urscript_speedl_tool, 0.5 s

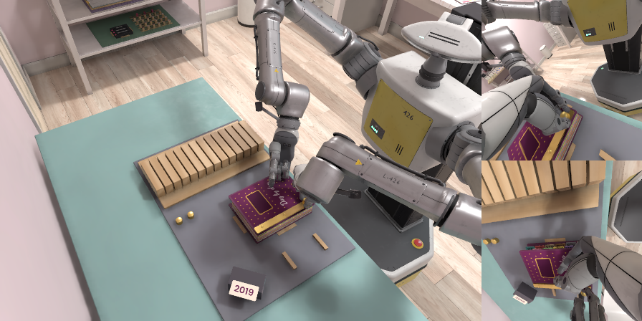R 90 769 617, -22 19 -96, 5 98 18, 0, tips 17 39 134, 17 63 135, 6 47 80, -11 43 71. L 178 784 566, -2 100 -1, -3 -1 -100, 8, tips 16 -34 135, 26 -58 135, 7 -59 136, -11 -47 60. Base. Camera 853, 0 75 67, 100 -1 0

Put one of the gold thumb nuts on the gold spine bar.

speedl(in_tool([0.001, 0.000, 0.000, 0.00, 0.00, 0.00]), a=5) # right
rq_move(250) # right
set_thumb([0.000, 0.000, 0.000]) # right
set_index([0.000, 0.000, 0.000]) # right
set_middle([0.000, 0.000, 0.000]) # right
set_ring([0.000, 0.000, 0.000]) # right
speedl(in_tool([0.002, 0.002, 0.000, 0.00, 0.00, 1.04]), a=5) # left
rq_move(255) # left
set_thumb([0.002, -0.001, 0.000]) # left
set_index([0.000, 0.000, 0.000]) # left
set_middle([0.000, 0.000, 0.000]) # left
set_ring([0.000, 0.000, 0.000]) # left
set_base([0.000, 0.000, 0.000])
